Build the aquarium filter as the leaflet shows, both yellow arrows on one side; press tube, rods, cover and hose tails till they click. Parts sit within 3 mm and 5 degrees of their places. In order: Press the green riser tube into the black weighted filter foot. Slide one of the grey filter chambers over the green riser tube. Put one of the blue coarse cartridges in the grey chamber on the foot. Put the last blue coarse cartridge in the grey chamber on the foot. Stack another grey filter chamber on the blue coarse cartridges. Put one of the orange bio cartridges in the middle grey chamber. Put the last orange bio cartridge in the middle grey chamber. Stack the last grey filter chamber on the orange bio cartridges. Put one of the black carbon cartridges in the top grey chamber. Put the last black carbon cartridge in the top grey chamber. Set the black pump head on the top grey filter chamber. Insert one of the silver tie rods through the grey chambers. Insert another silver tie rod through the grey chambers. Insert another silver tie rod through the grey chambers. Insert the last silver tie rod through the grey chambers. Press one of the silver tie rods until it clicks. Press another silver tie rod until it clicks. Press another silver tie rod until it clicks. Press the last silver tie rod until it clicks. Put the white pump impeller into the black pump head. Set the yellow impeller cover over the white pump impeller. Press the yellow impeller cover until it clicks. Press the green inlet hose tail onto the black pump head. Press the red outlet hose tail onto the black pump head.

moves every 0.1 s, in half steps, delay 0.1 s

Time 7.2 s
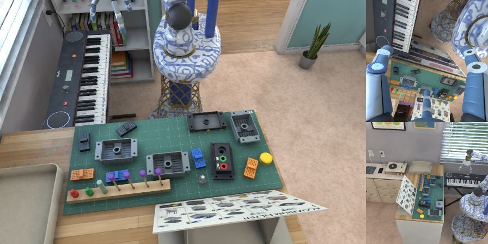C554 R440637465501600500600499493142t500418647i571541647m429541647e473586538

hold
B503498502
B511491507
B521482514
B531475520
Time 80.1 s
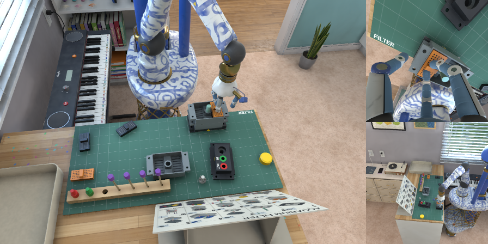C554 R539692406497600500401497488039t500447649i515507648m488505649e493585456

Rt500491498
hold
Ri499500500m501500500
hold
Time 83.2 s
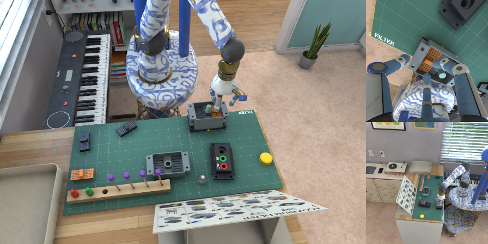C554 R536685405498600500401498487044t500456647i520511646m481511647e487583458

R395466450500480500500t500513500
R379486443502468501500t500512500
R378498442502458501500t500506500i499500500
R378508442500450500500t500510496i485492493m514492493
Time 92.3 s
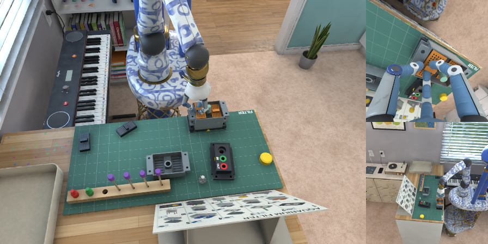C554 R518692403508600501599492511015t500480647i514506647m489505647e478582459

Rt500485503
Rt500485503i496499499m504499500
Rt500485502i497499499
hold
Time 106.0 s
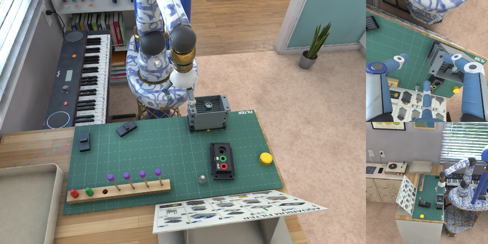C554 R497678401504600500599496486074t500451647i538522647m463521647e471581473

R372524488502558504500t500512500i490494500m511494500
R372530488502558504500t500512500i489494500m511494500
R375536487501558506500t500512500i490494500m510495500
R379540488499556504500t500512500i495497500m505497500
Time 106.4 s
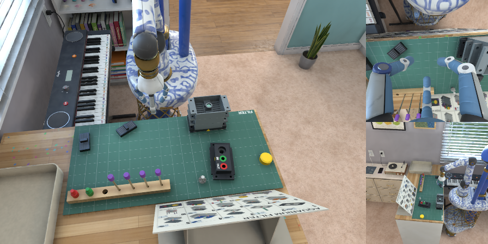C554 R469683399502600500584498445046t500465647i525515647m475514647e470581470

R391552490500544503500t500505500
R405560491500532503500t500512495i483490492m517490492
R438558494500518503500t500502500i498499500m501499500
R470550496500508503500t500505499i494497498m506496498
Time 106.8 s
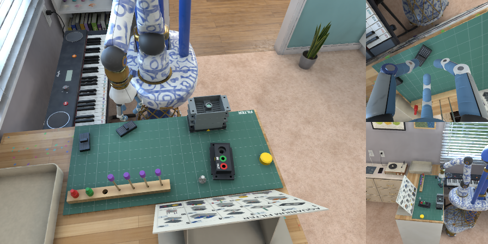C554 R447694397501600500564499423021t500478644i514508644m486508644e469582457

R488534498t500515494i484491490m516491490
R496520499t500498501i503502501m497502501
R500510500t500495503i510505504m490506504
R502506501m487508506
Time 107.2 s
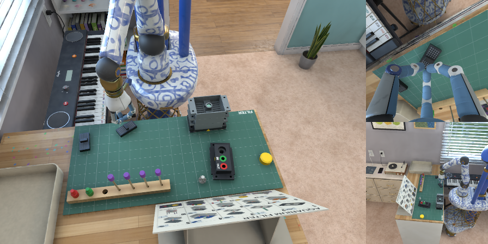C554 R445701397500600500563500422012t500482644i510506642m490506642e469583453

Ri506504503
hold
hold
R500520500
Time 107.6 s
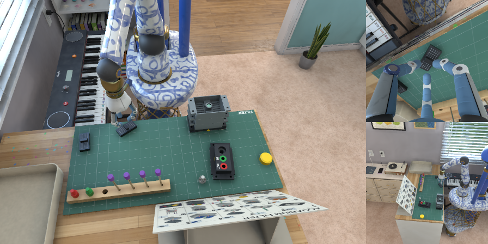C554 R445701397500600500563500422030t500477647i520512647m480511646e469583453

R500538500497502500500
R500538500
R500528500
R500522500500500500500
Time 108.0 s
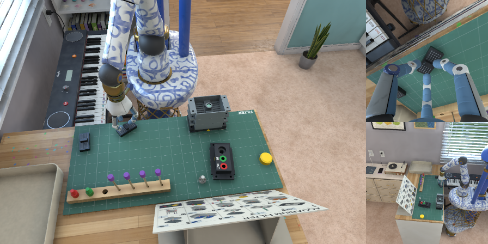C554 R445708397500600499562499421030t500477647i520512647m480511646e468585447

R500518500
R500510500
hold
hold
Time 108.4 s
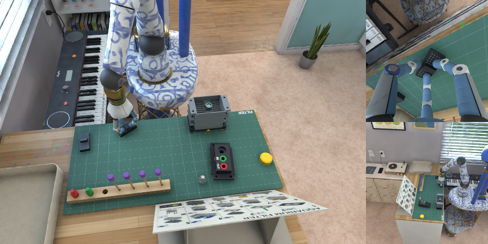C554 R445711397500600499562499421030t500477647i519511646m480511646e468585445

Rt500505500i496498500m504498500
hold
Rt500505500i496498500m504498500
Rt500505500i497498500m504498500
Rt500505500i497498500m504498500
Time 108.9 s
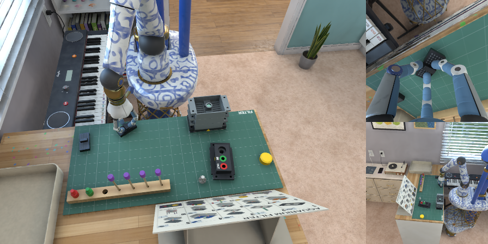C554 R445711397500600499562499421020t500483647i516509646m484509646e468585445

Rt500505500i497498501
Rt500500499i497498501m503498501
Rt500499499i501500500m503498500
Ri502501500m504497500
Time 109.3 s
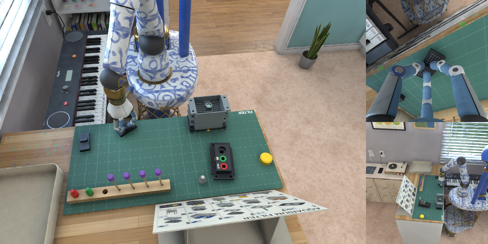C554 R445711397500600499562499421014t500484646i514508646m488507647e468585445

Rt500501499i498499499m501499499
Rt500507497i490495496m508495495
Rt500513494i482490491m515491490
Rt500516492i479488487m520489486
Ri480489488m520490487
R500488500i481490488
R500464500
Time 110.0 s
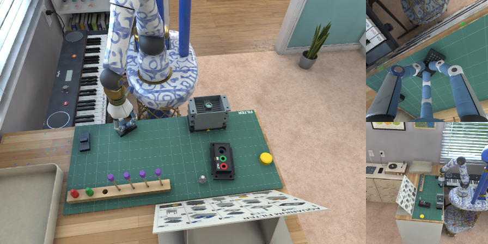C554 R445711397500600499562499421009t500488645i512506645m490505645e468585446

R510436503500496500500
R528410504500488500500
R552402505502474501500
R576410507502460501500
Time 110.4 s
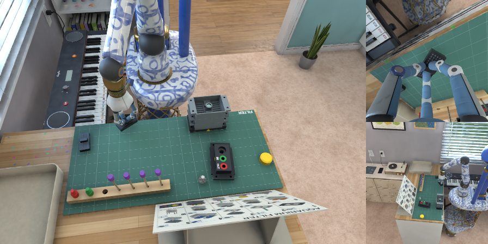C554 R449695398500600499567499426008t500488645i512506645m490505645e469582462

R599422507500450500500
R612436510501446498500i480491488m520491488
R619450510503444500500
R623460509501442498500
